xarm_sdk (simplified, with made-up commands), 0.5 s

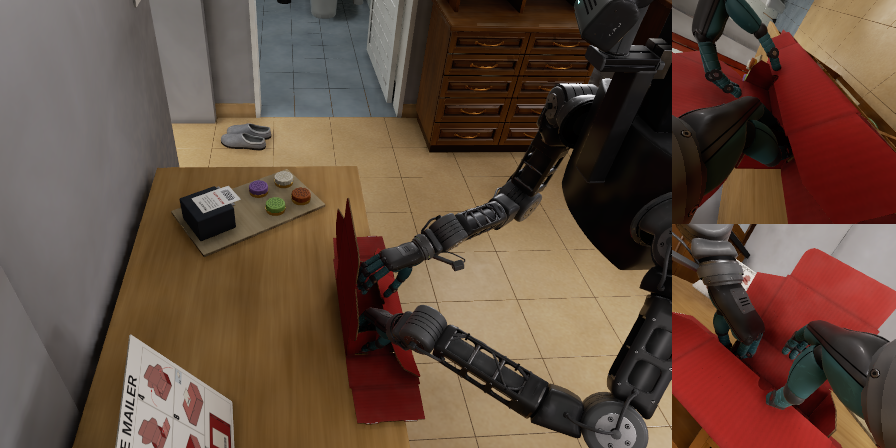R 515 7 79, 52 22 -82, 77 30 57, 68, tips 16 6 124, 21 89 125, 4 89 126, -12 90 122. L 551 117 18, 44 4 -90, -15 99 -3, 0, tips 14 -41 123, 19 -53 125, 4 -51 124, -12 -49 120. Base. Camera 719 830 1017, -9 -75 -66, -100 8 5
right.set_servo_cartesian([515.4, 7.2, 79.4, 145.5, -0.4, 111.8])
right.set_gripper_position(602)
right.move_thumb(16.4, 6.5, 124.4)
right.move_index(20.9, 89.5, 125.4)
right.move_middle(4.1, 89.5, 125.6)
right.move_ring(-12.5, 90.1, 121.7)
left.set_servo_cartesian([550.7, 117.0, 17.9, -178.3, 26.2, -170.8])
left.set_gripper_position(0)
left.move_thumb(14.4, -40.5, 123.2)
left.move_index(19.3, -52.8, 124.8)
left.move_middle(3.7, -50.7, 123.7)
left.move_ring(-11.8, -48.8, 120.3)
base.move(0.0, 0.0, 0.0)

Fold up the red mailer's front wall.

right.set_servo_cartesian([478.3, -71.6, 82.1, 142.4, -0.1, 107.0])
right.set_gripper_position(588)
right.move_thumb(12.8, 7.8, 124.4)
right.move_middle(4.1, 89.6, 125.6)
right.move_ring(-12.5, 90.0, 121.7)
left.set_servo_cartesian([543.4, 120.7, -8.3, -179.8, 24.3, -171.4])
left.move_thumb(20.0, -72.7, 106.3)
left.move_index(19.6, -34.0, 116.0)
left.move_middle(4.7, -42.0, 119.4)
left.move_ring(-11.3, -46.0, 119.0)
base.move(0.1, 0.0, 0.0)
